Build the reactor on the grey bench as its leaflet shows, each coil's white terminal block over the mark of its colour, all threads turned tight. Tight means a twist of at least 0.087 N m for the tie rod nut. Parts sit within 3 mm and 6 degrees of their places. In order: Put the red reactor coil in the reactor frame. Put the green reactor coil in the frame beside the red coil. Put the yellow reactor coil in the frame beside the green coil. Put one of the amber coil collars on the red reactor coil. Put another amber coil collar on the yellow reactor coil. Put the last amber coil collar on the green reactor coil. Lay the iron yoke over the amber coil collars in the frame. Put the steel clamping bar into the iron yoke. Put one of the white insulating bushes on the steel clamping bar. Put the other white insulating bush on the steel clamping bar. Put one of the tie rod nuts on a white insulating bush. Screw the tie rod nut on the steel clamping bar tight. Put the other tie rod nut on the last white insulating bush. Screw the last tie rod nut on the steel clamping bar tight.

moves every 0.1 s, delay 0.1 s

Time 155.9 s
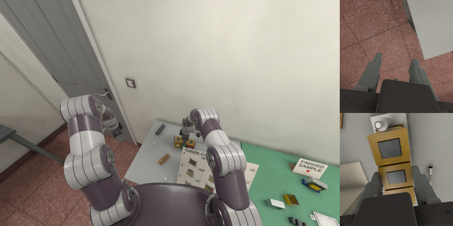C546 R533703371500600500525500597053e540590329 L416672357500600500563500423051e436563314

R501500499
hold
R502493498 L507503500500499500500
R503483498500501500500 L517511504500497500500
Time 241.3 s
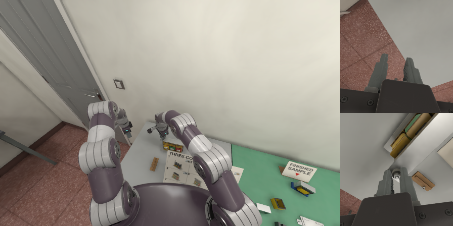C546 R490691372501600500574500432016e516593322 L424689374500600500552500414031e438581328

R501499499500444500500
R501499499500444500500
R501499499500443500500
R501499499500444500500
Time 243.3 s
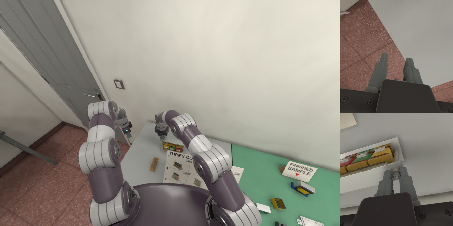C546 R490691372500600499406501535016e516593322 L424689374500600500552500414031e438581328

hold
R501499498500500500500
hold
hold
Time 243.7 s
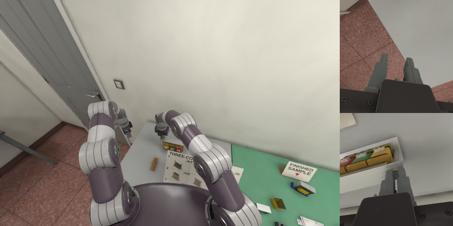C546 R490691371500600500406500535009e516593322 L424689374500600500552500414031e438580328

hold
R501499498500523500500
R501499498500546500500
R501499498500556500500
R501499498500556500500
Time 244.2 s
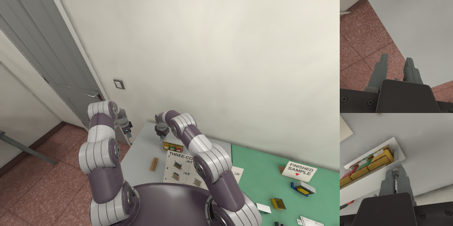C546 R490691371500600500422500563009e516593322 L424689374500600500552500414031e438580328

R501499499500557500500
R501499499500556501500
R501499499500557501500
R501499499500558501500
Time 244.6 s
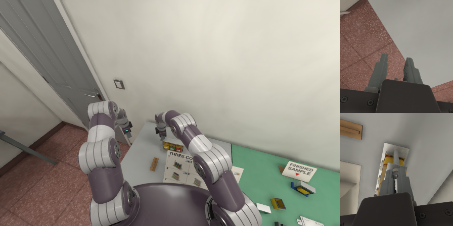C546 R490691371500600500492500600009e516592322 L424689374500600500552500414031e438580328

R501499499500558500500
R501499500500557500500
R501499500500557500500
R501499500500557501500
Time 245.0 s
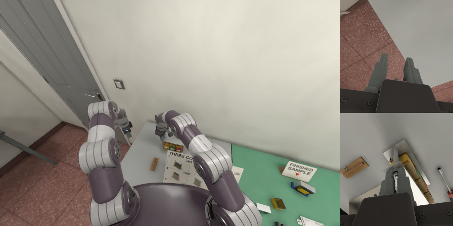C546 R490691371500600500568499573009e516592322 L424689375500600500552500414031e438581329

R501499500500557501500
R501499500500558500500
R502499500500557500500
R502499500501556500500
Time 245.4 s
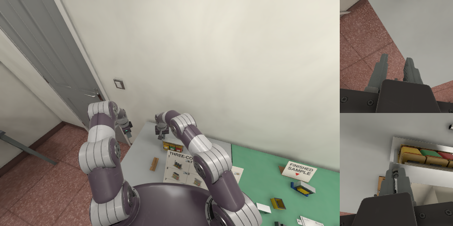C546 R490691371500600500600500499009e516593322 L424689375500600500552500414031e439581329

R502499500501556500500
R502499500500553500500
R502499500500536500500
hold
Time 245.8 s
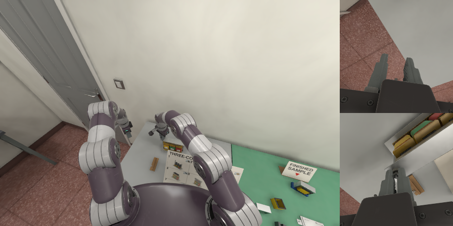C546 R490691371500600500570500429009e516593322 L424689375500600500552500414031e439581329

hold
hold
R503499500500521500500
R503499500501539500500
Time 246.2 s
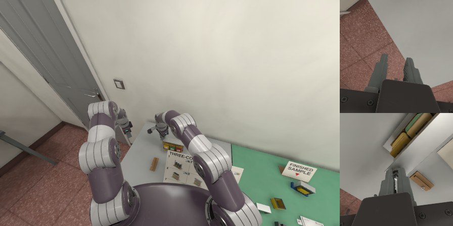C546 R490691371500600500560500420009e516593322 L424689375500600500552500414031e439581329

R503499500500532500500
R502499499500513500500
hold
hold
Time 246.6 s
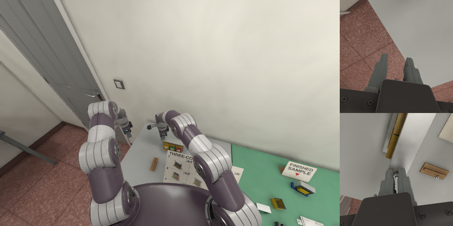C546 R490691371500600500526500403010e516593322 L424689375500600500552500414031e439581328

R502499499501500499513
hold
R501500499500500500500
hold
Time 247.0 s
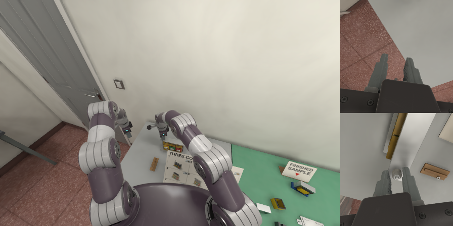C546 R490691372501600500526500403023e516593322 L424689374500600500552500414031e438581328

R500497499
R500489498500499500500
R498482496500497500500
R492484491500491500500
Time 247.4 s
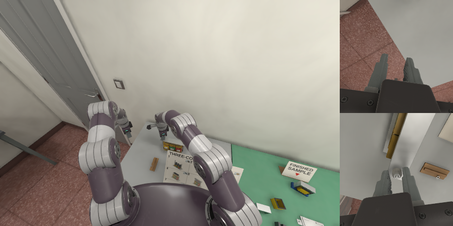C546 R490690371500600500527500404023e516592322 L424689374500600500552500414031e438581328

R487492485500486500500
R486502482500483500500
R489510480500482500500
R490515479500481500500
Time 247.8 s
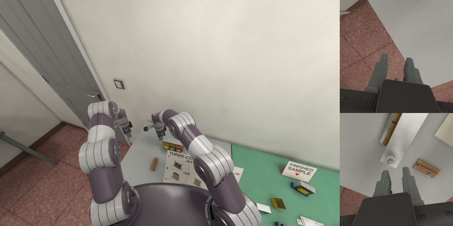C546 R484687366501600500546500411023e513588318 L424689375500600500552500414031e438581329

R491516478500481500500
R492517478500481500500
R492517479500481501500
R492516479500482501500
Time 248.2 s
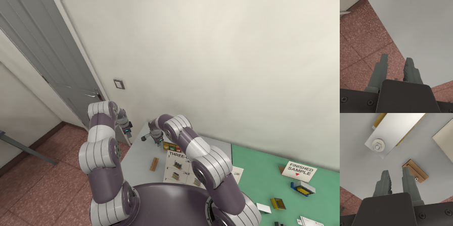C546 R481694358501600501566500425023e510590316 L424689374500600500552500414031e438581328

R492515479500482500500
R493518477500482500500
R494521476500482500500
R494524474500482500500
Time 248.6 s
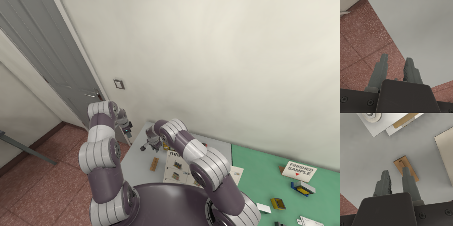C546 R477701350501600500583500445023e506592313 L424689375500600500552500414031e438581328

R495526473500482500500
R496524475500485501500
R497520479500488501500
R499511487500493501500
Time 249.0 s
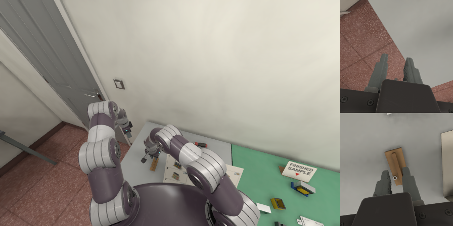C546 R474712340501600501594500467023e502598310 L424689375500600500552500414031e439581329

hold
R501499499500500500500
hold
hold
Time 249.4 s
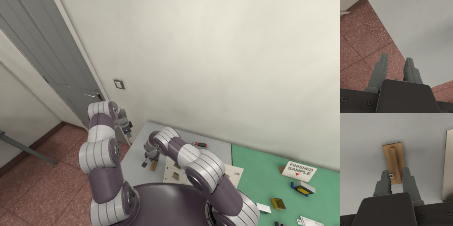C546 R474715337500600500596500473023e501599309 L424689375500600500552500414031e439581329

hold
hold
R501510499500500500496
R500521499
R500525499
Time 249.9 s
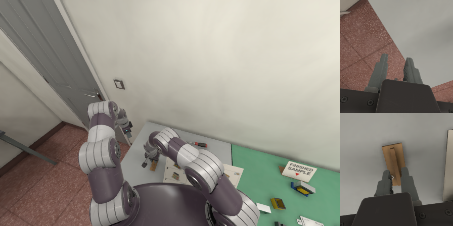C545 R474718337501600500596499473019e500601309 L424688375500600500552500414031e438581329

R500520500
R501512499
R501504499
hold
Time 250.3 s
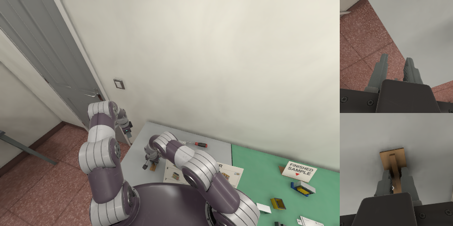C546 R474725337501600500596499473019e499609310 L424689375500600500552500414031e439581328

hold
R501499499500500501481
hold
hold
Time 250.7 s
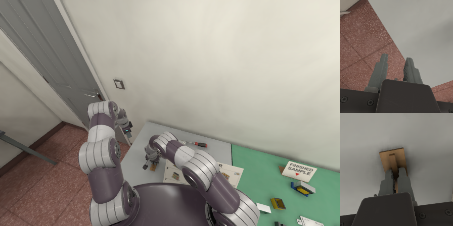C546 R474725337500600500596500473008e499609310 L424689375500600500552500414031e439581329

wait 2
R500499500500503500500
R499498501500507500500
R498498502500512500500
R497498503500517500500
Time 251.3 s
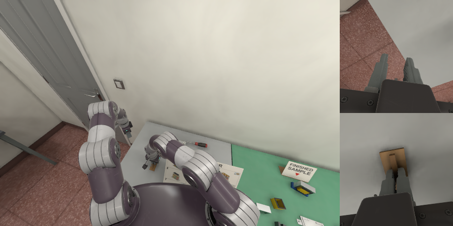C546 R473725337500600500594500467008e499609310 L424689375500600500552500414031e439581329

R496499504500519500500
R495499505500519500500
R496499504500520500500
R496499504501519500500
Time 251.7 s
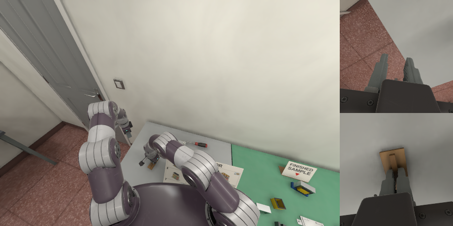C546 R472725339500600500584500445008e499610311 L424689375500600500552500414031e439581329

R497500503501515500500
R498500502500510500500
R499500501500505501500
hold
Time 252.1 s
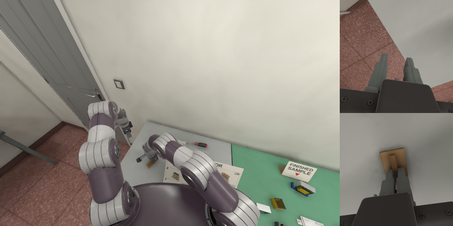C546 R470725341501600500570500428008e499612311 L424689375500600500552500414031e439581329

hold
R501499498500500500511
hold
R501499499
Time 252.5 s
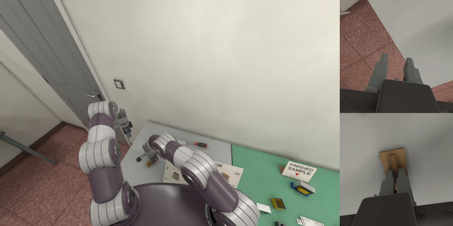C546 R470725341500600500568500427019e499612311 L424689375500600500552500414031e439581329

hold
R501498499500499500500
R500493499500497500500
R499487499500495500500
R497486500500491500500
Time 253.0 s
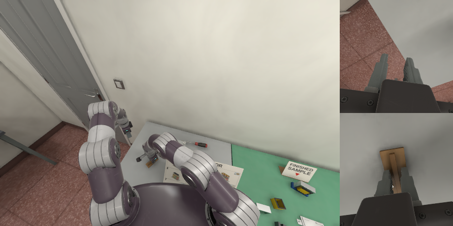C546 R469723341500600500571500430019e499610311 L424689375500600500552500414031e439581328

R495488500500487500500
R495491500500485500500
R496493500500483500500
R497494500500482500500
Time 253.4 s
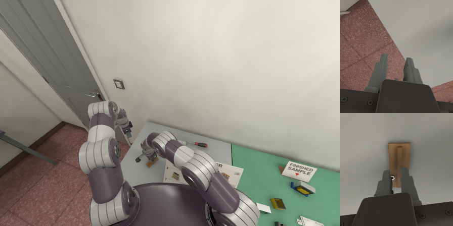C546 R468719341500600500582500443019e498608310 L424689375500600500552500414031e439581329

R497494500500481500500
R497495499500481500500
R498496498500481500500
R498496499500481500500
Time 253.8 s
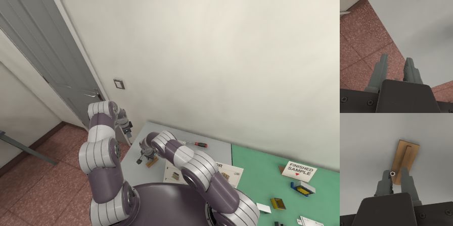C546 R466718341500600500595500468019e498607310 L424689375500600500552500414031e439581329

R498496499500481500500
R498496499500482500500
R498496499500482500500
R499497499500481500500
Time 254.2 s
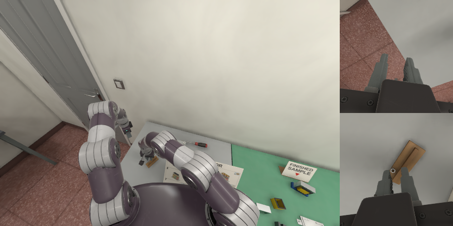C546 R465716341500600500600500494019e497606310 L424689375500600500552500414031e439581329

R499497499500481500500
R499498500500481501500
R498498500500481501500
R498500499500481500500
